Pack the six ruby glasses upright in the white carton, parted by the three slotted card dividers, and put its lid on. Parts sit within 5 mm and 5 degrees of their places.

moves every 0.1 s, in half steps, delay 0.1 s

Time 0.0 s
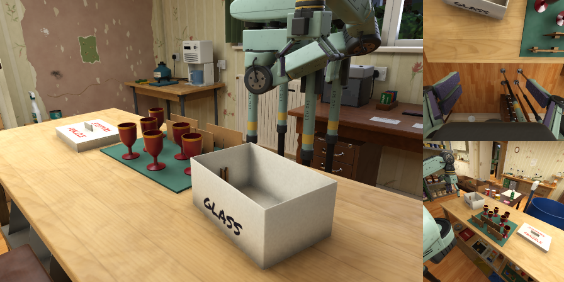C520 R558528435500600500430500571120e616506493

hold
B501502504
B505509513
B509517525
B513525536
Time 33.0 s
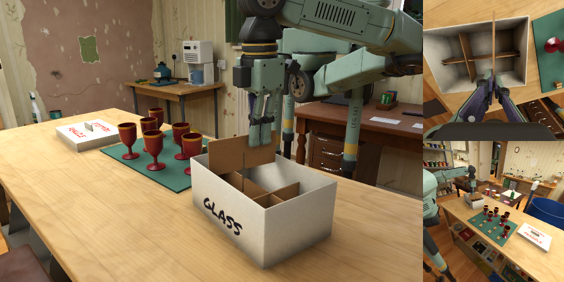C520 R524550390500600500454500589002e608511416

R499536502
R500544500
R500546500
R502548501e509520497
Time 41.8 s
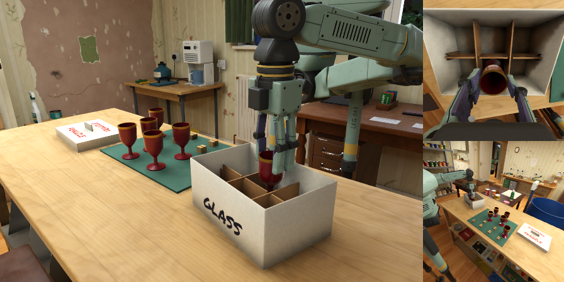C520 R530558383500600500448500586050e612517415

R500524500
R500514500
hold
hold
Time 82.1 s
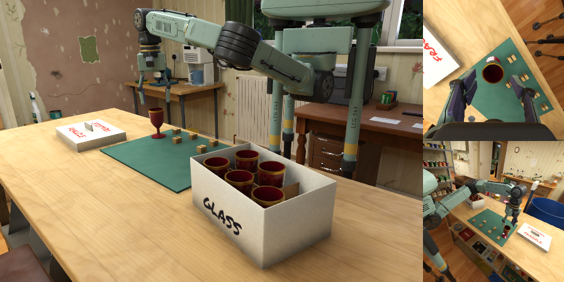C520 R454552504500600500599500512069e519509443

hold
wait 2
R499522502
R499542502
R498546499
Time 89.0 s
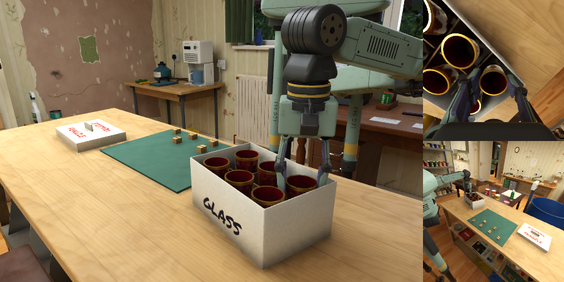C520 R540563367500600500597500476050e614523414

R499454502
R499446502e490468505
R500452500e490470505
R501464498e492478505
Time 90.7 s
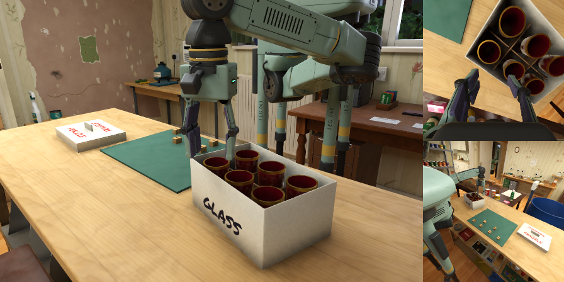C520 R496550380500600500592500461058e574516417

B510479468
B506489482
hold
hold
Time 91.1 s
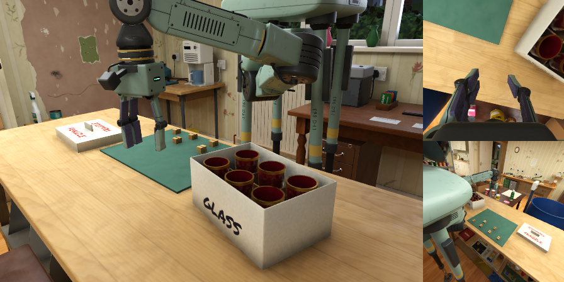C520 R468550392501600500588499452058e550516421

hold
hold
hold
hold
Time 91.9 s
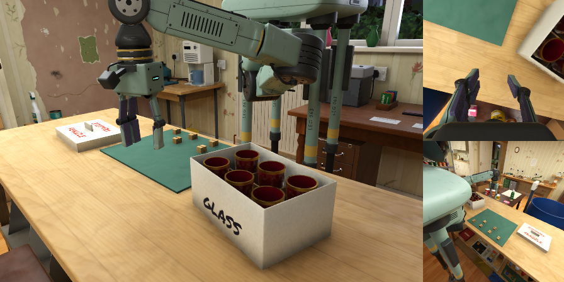C520 R466549396500600500589500454055e550516421

R442502589500474500500e463482505
R440500592500468500500e458484506
R439500594502468501500e451482509
R439502594502468501500e447482511
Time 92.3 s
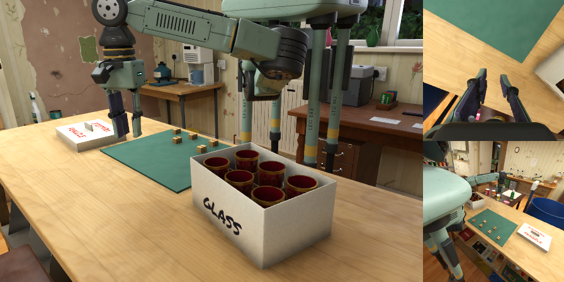C520 R453550415500600499596500473024e542513421

R440502592500470500500e444482514
R440502592502470501500e440482516
R440502592502468501500e438482519
R440502592502468501500e434482524
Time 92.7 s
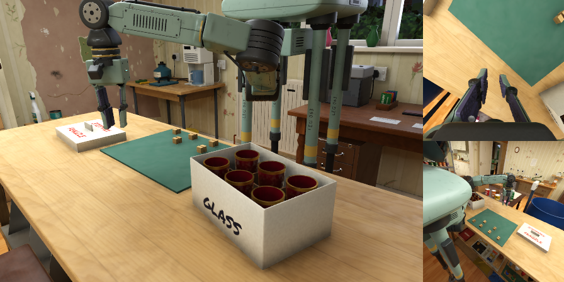C520 R440550436500600500600500495024e529509424

R439502594500470500500e431482529
R437500593500470500500
R439500594502468501500e420510527
R439502594501468503500
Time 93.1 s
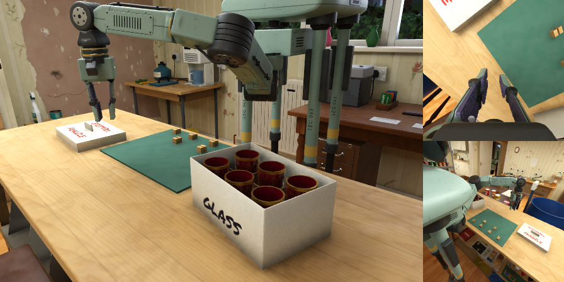C520 R427551456501600500598499519024e514505430

R439504594499468502500
R437502593500468500500
R439500594502470501500e427490558
R438502596502470501500e430488564
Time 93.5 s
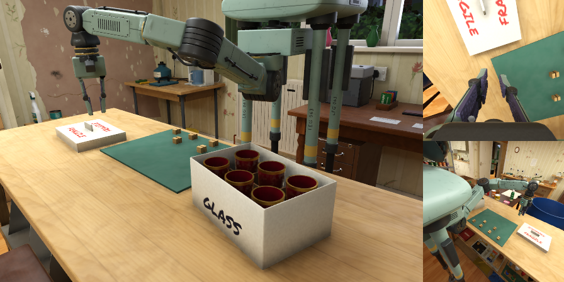C520 R413551476501600500591499542024e497507439

R440502592499470502500e432494568
R439502594499470502500e433500574
R441502588501474503500e438504574
R447500578501484503500e447506571
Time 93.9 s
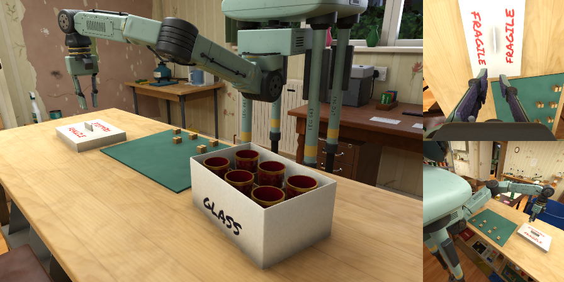C520 R400551496501600500579500561024e481505454

R459502564500492500500e461508560
R474502540
R484500521501500503500
R494500506
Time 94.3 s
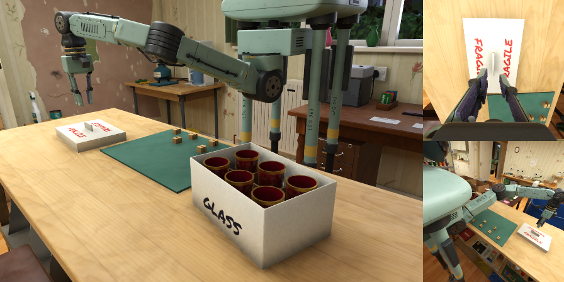C520 R392552508501600500576499565024e471507468

R499500502
hold
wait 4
R501500498
hold
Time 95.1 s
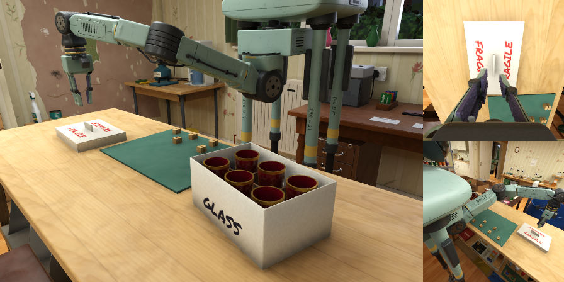C520 R391552509500600500576500565024e471507468

hold
hold
R500526500
R499554502
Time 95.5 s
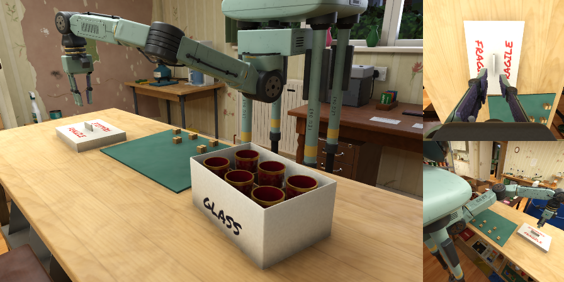C520 R391552508500600500576500565024e471507468

R499574502e493528486
R499578502e494526487
R499564502500500500500
R500548500500500500493
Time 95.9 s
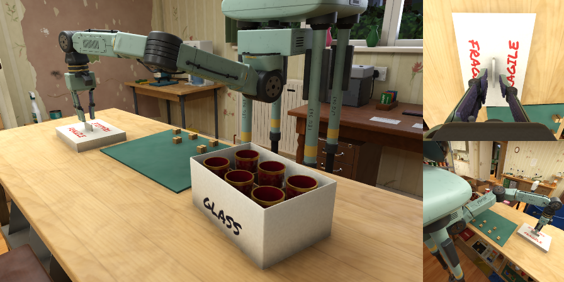C520 R391568509500600500576500565024e470512465

R500528500
R500516500
R500506500
hold
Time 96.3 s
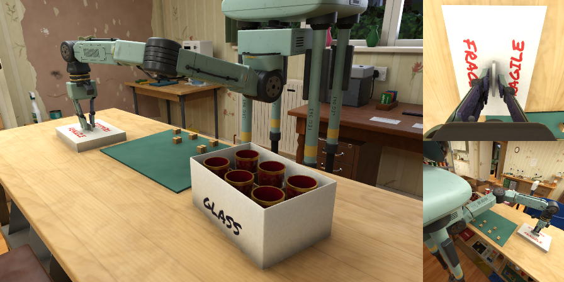C520 R391573509500600500576500565017e469516464

R500500500500500500483
hold
hold
hold
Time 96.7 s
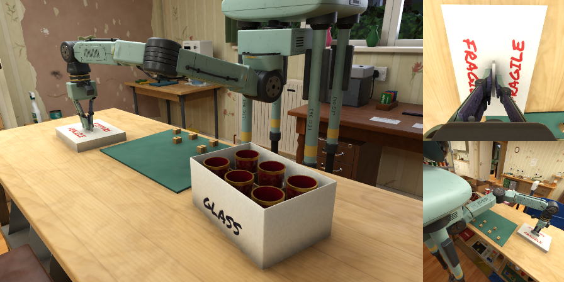C520 R391573509500600500576500565006e469516463

hold
hold
hold
hold
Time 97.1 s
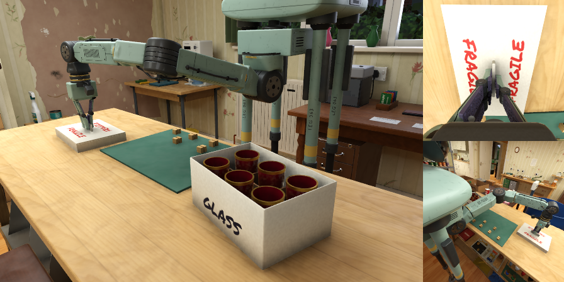C520 R391573509500600500576500565005e469516463

R502468497
R510438488e513468499
R529436462e532462473
R548454433e550470444
R559468417501502498500e558490425
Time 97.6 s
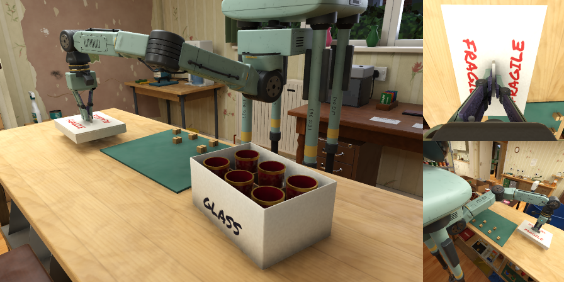C520 R395563503499600500576501565005e476509457

R562478416e559508424
R562482416501504498500e563506429
R563482417e570498436
R564482415499504497500e572492444
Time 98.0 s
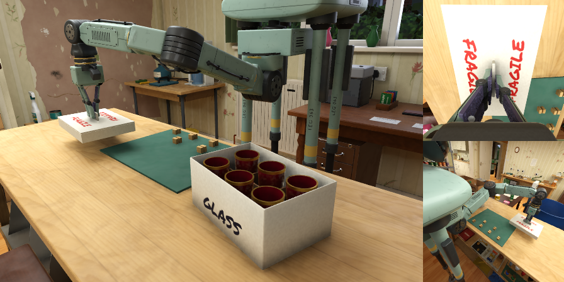C520 R407558488499600500577500564005e486510445

R563482414e573494450
R564482413498504499500e576496452
R562482416500504500500e575498458
R560482418501504498500e573500464
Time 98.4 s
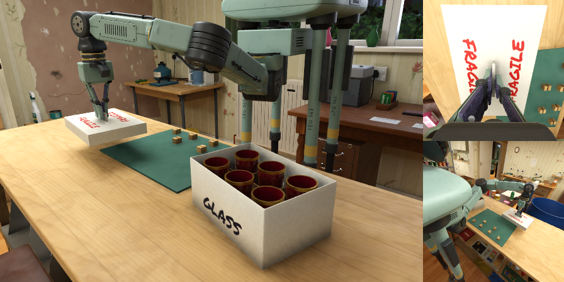C520 R421554469499600500579501562005e503509434

R563482414e574502467
R562482419499502497500e572502473
R563482417498504499500e572502477
R560482418e570504481
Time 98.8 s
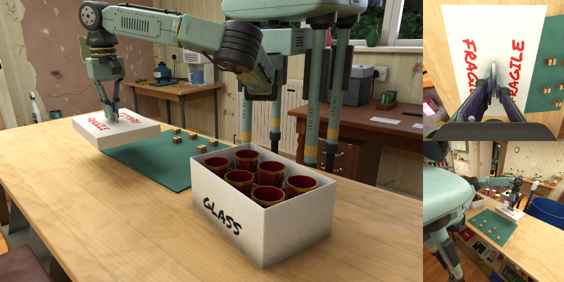C520 R435550451500600500580500560005e520509427

R562482416500504500500e569500485
R560484418e569490492
R562484416498504499500e567492496
R564484415e560502496
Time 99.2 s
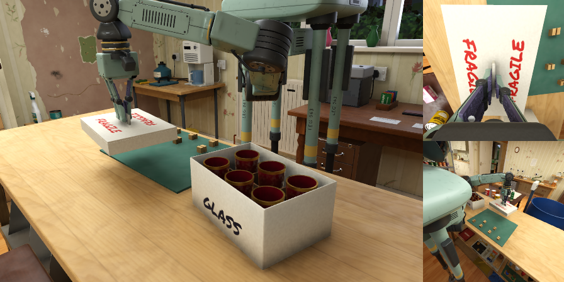C520 R448546434500600500582500557005e535509423

R563488417500502500500e555508495
R563490414501504498500e552506498
R563490414e546508499
R562492416498504499500e543510499
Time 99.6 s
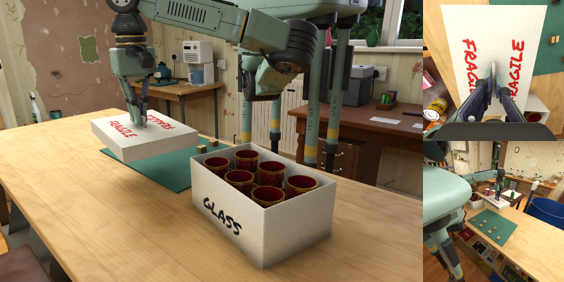C520 R462543415500600501583500555005e548510423

R563494414e542510501
R564496415498504499500e539510502
R563498417e532508502
R562498416500502500500e527506503
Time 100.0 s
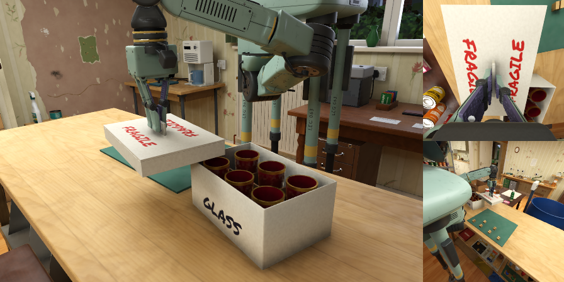C520 R476542397500600500585500553005e557512423

R560500418500502500500e521506501
R554500428e514506500
R545502441e509502501
R529502462
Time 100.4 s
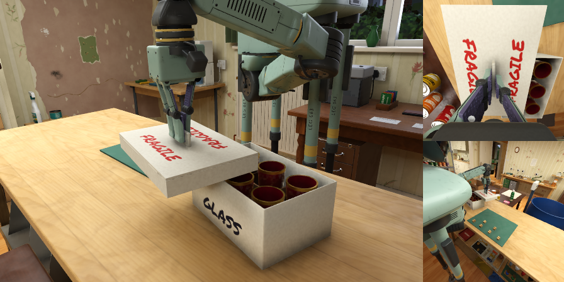C520 R489542380500600501586500552005e562514423

R513500480
R504498491
hold
hold
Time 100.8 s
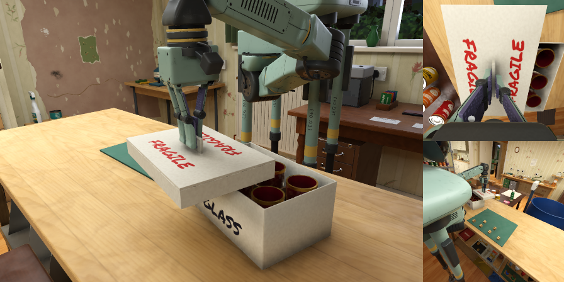C520 R494542374500600500586500552005e562514423

hold
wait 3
R524500504e526494507
R551500507e552480519
R571500508e566482526
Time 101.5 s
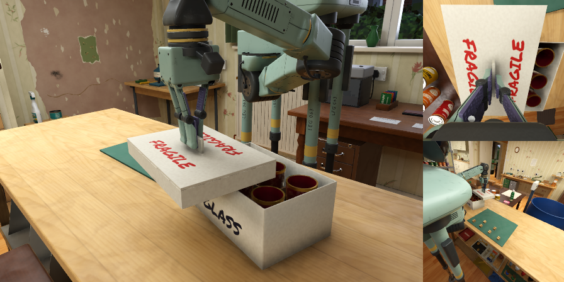C520 R495542375500600500586500552005e564513424

R582502510
R582504510
R577504510
R561504506
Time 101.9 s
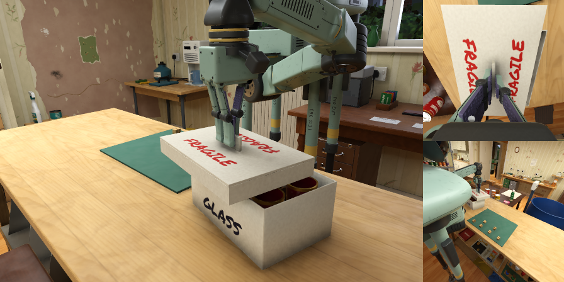C520 R512543377500600500586500552005e579512429

R543508504e532502516
R525510502
R511510502
hold
